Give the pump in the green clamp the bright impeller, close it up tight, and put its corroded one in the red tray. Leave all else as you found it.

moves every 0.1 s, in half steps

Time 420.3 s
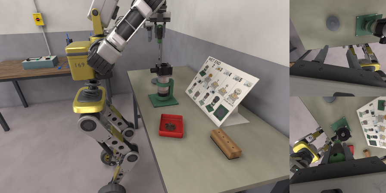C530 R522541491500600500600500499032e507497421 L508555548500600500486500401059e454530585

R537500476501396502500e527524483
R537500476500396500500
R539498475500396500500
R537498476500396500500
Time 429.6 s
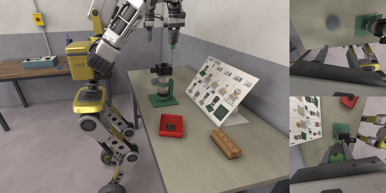C530 R539546480500600500413500451032e501491419 L508555548500600500486500401059e454530585

R500486500500456500500
R499492498500410500500
R499498498501390502500
R500500500501388502500
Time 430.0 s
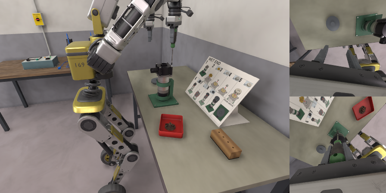C530 R539545480499600500462500408032e505494416 L508555548500600500486500401059e454530585

R500500500500388500500e518518491
R499498498500386500500e511512495
R499498498500386500500
R502500499500386500500
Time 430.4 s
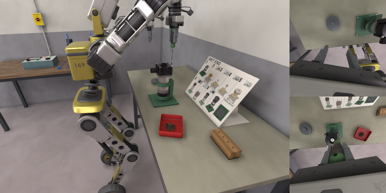C530 R539545480500600500545500411032e509498415 L508555548500600500486500401059e454530585

R502500499500386500500
R500500500501388502500e516518495
R500500500501386502500
R502500499500386500500
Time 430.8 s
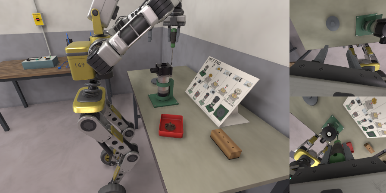C530 R539545480500600500597500477032e513502414 L508555548500600500486500401059e454530585

R502500499500386500500
R500500500500386500500
R501500502501388502500e510516501
R501500502501388502500
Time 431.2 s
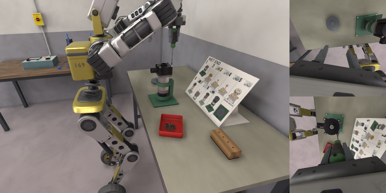C530 R539545480500600500581500558032e516507413 L508555548500600500486500401059e454530585

R501500502500386500500
R500500500500386500500
R498500501500386500500e508512502
R501498502500386500500e498498501
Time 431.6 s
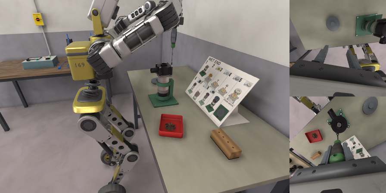C530 R539545480500600500508500600032e519510414 L508555548500600500486500401059e454530585

R501498502500386500500
R498500501500394500500e497496502
R500500500500434500500
R500498500
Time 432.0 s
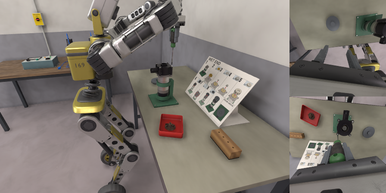C530 R539545480500600500449500586032e518510414 L508555548500600500486500401059e454530585

R500500500500496500500
hold
hold
R500512500
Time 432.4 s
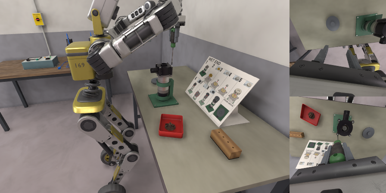C530 R539545480500600500449500586032e518510414 L508555548500600500486500401059e454530585

R500524500500508500500e503504491
R499520498500548500500e497494492
R499510498500590500500e492486495
R500510500498610501500e490484499
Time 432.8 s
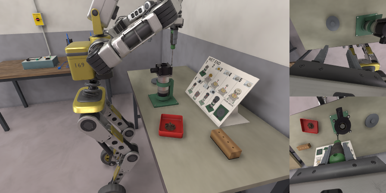C530 R539547480501600501492500600032e517508413 L508555548500600500486500401059e454530585

R500510500499616503500e489484502
R500510500498616501500e488484500
R500510500498614501500e487482501
R500510500498614501500
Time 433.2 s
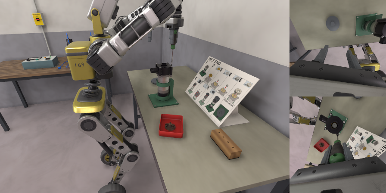C530 R539547480500600500570500571032e515504413 L508555548500600500486500401059e454530585

R497510499500616500500
R497510499500616500500
R498510501501614502500e483480504
R498510501499614503500e479478509
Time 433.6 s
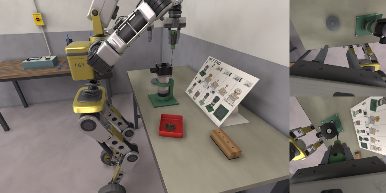C530 R539547479500600500600500493032e511500413 L508555548500600500486500401059e454530585

R498510501498616501500e480478510
R498510501498616501500e480480510
R498510501498614501500e479480511
R499510503498614501500e476482515
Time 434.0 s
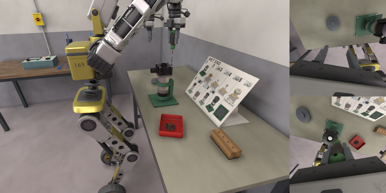C530 R539547480500600500559500419032e506495415 L508555548500600500486500401059e454530585

R499510503498614501500e475482516
R499510503500616500500e475482516
R499510503500616500500e482488512
R499510503500614500500e494498506
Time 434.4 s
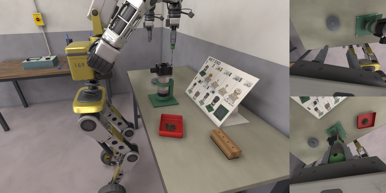C530 R539547480500600500477500403032e501491418 L508555548500600500486500401059e454530585

R501510502498614501500e499500506
R501510502498616501500e502500503
R501508502500608500500e501500502
R500498500500566500500e504504500
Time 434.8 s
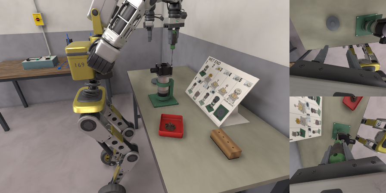C530 R539547480500600500415500448032e501490419 L508555548500600500486500401059e454530585

R500488500498516501500
R500486500501458502500
R498492501501410502500
R499498498500390500500
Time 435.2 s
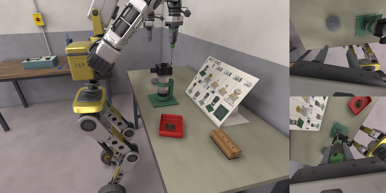C530 R539545480499600500443500418032e504493417 L508555548500600500486500401059e454530585

R502500499500388500500
R500500500500388500500
R502498499502386499500e513512491
R499498498501386502500
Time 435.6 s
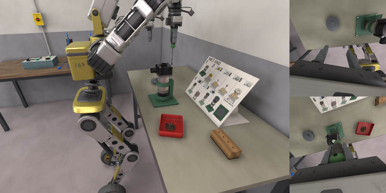C530 R539545480500600500525500403032e508497415 L508555548500600500486500401059e454530585

R499498498500386500500
R502500499500386500500
R502500499501388502500e517518496
R500500500501388502500
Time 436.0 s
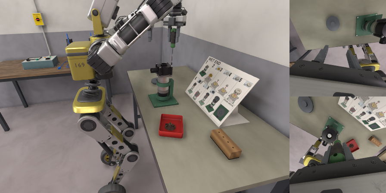C530 R539545480500600500590500456032e512501414 L508555548500600500486500401059e454530585

R500500500500386500500
R502500499500386500500
R503500501500386500500
R501500502500386500500e510516501
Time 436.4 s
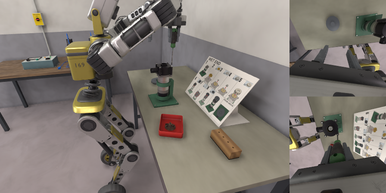C530 R539545480500600500592500540032e516506413 L508555548500600500486500401059e454530585

R500500500500386500500
R500500500501386502500
R501500502501388502500
R501500502500388500500e508510505
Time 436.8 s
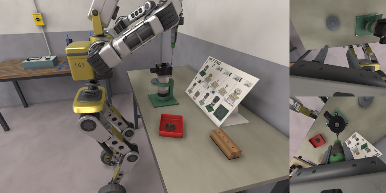C530 R539545480500600500530500595032e519510414 L508555548500600500486500401059e454530585

R498500501500386500500e498496501
R498498501500386500500
R501498502500394500500e497496502
R501500502500434500500
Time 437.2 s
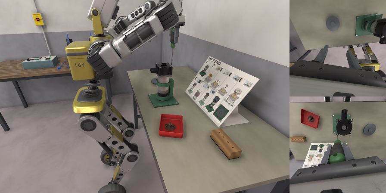C530 R539545480500600500453500588032e518510414 L508555548500600500486500401059e454530585

R498500501500476500500
hold
hold
R502512499
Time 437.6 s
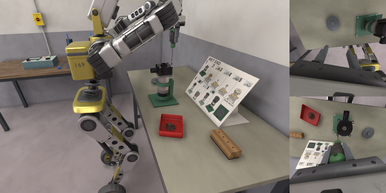C530 R539545480500600500449500586032e518510414 L508555548500600500486500401059e454530585

R502524499500508500500
R501518497500548500500e497494492
R499510498500590500500e490482495
R500510500498610501500e487482499
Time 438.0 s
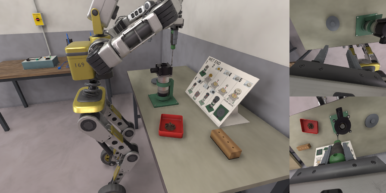C530 R539547480500600501492499600032e518508412 L508555548500600500486500401059e454530585

R500510500498614501500
R500510500498616501500
R500510500498616501500
R500510500498614501500e486480500
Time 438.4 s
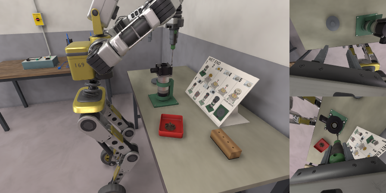C530 R539547480500600500571500571032e515505413 L508555548500600500486500401059e454530585

R499510498498614501500e482476502
R497510499500616500500
R498510501498616501500
R498510501498614501500
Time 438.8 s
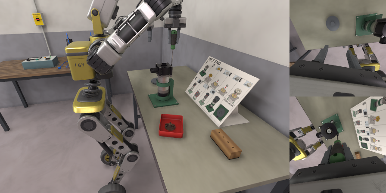C530 R539547479500600500600500493032e511500413 L508555548500600500486500401059e454530585

R498510501498614501500e479478509
R498510501498616501500e476476511
R498510501498616501500e477480512
R498510501498614501500e475482514
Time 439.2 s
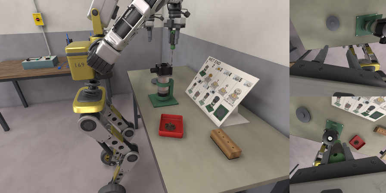C530 R539547480500600500559500419032e506495415 L508555548500600500486500401059e454530585

R499510503498614501500e475480516
R499510503498616501500e474482519
R499510503498616501500e483488514
R501510502498616501500e494498506
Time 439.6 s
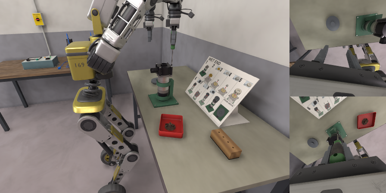C530 R539547480500600500477500403032e501491418 L508555548500600500486500401059e454530585

R501510502500614500500e498500504
R501510502500614500500e501502502
R501508502498608501500e506504498
R501498502498568501500e506504498
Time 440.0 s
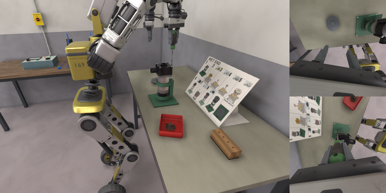C530 R539547480500600500415500448032e501491419 L508555548500600500486500401059e454530585

R500488500500516500500
R500486500500458500500
R499492498500410500500
R500498500500390500500
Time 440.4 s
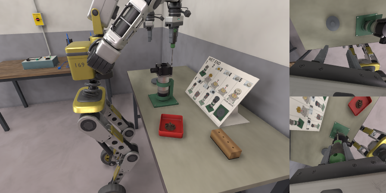C530 R539545480500600500443500418032e504493417 L508555548500600500486500401059e454530585

R500498500501388502500
R499498498501388502500
R501500497500386500500e512512492
R500500500500386500500
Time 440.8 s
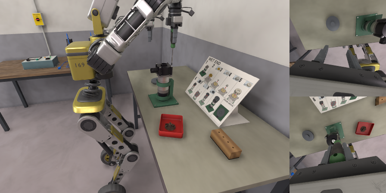C530 R539545480500600500525500403032e508497415 L508555548500600500486500401059e454530585

R500500500500386500500
R502500499501386502500
R502500499501388502500e516518495
R500500500502388499500
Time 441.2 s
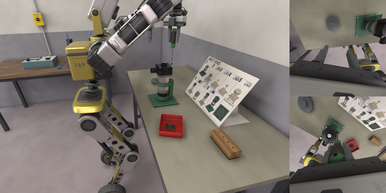C530 R539545480500600500590500456032e512501414 L508555548500600500486500401059e454530585

R500500500502386499500
R502500499500386500500
R503500501500386500500
R501500502500386500500e511516502
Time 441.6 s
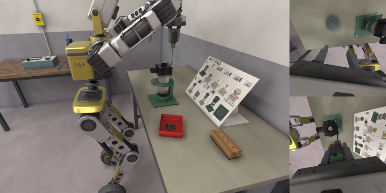C530 R539545480500600500592500540032e516506413 L508555548500600500486500401059e454530585

R500498500498386501500
R500498500498386501500
R501500502500386500500
R501500502501388502500e507514500
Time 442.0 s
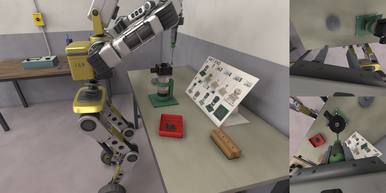C530 R539545480500600500529500596032e518510414 L508555548500600500486500401059e454530585

R500500500501388502500e498498501
R498500501500386500500
R498500501500394500500
R501500502500434500500
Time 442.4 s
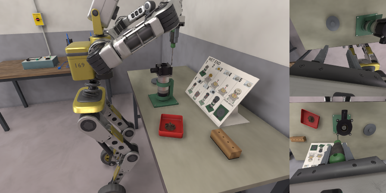C530 R539545480500600500453500588032e519512414 L508555548500600500486500401059e454530585

R501500502500476500500
hold
hold
R499512498
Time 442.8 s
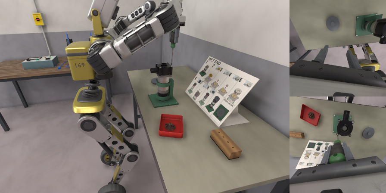C530 R539545480500600500449500586032e519512414 L508555548500600500486500401059e454530585

R499524498500508500500
R502518499500548500500e499494491
R502510499500590500500e492484495
R502510499498610501500e491484497
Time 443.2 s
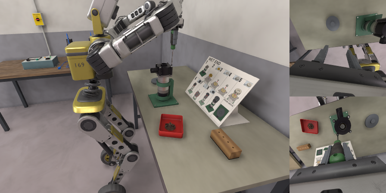C530 R539547480500600501492499600032e519511413 L508555548500600500486500401059e454530585

R502510499498616501500
R500510500497616499500
R499510498497614499500
R499510498498614501500
